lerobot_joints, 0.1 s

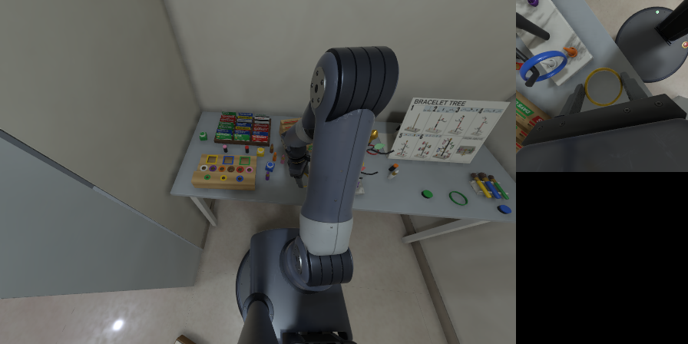R joints -4 37 107 -25 50 140, 389 -51 97, -17 -35 -92, -89 46 0, 69. Torso joints 510. Base. Camera 11 153 742, 54 -1 -84, -1 -100 0
{"j1.pos": -3.9, "j2.pos": 37.2, "j3.pos": 107.1, "j4.pos": -25.5, "j5.pos": 50.5, "j6.pos": 140.1, "grip.pos": 62, "t1.pos": 510.3, "forward.pos": 0.0, "left.pos": 0.0, "turn_left.pos": 0.0}

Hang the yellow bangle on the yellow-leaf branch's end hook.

{"j1.pos": 2.0, "j2.pos": 32.1, "j3.pos": 111.5, "j4.pos": -18.9, "j5.pos": 46.2, "j6.pos": 136.0, "grip.pos": 57, "t1.pos": 510.3, "forward.pos": 0.0, "left.pos": 0.0, "turn_left.pos": 0.0}
